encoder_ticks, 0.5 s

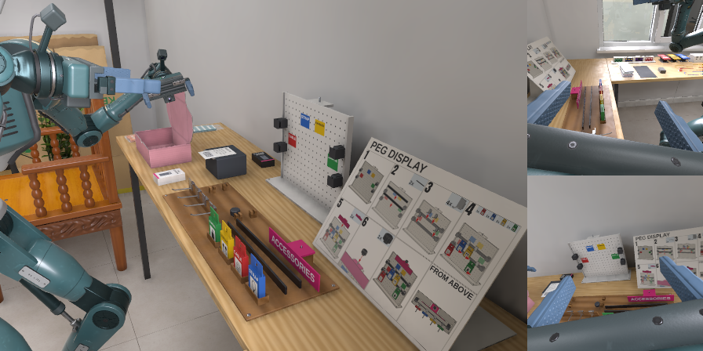R joints 44 45 -7 143 -119 73 28, 422 -145 444, 78 60 -17, 61 -79 -2, 110. L joints 1 45 31 109 -55 87 -65, 380 311 313, 31 -94 -14, -94 -28 -21, 110. Torso joints 368. Base. Camera 620 -855 574, 1 92 -39, 100 -2 0
2544,2565,1972,3673,697,2874,2370,110,2061,2556,2406,3289,1425,3039,1311,110,368,0,0,2048

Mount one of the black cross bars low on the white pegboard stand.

2545,2564,1970,3673,696,2874,2370,110,2062,2557,2405,3287,1425,3039,1311,110,368,50,-82,2134
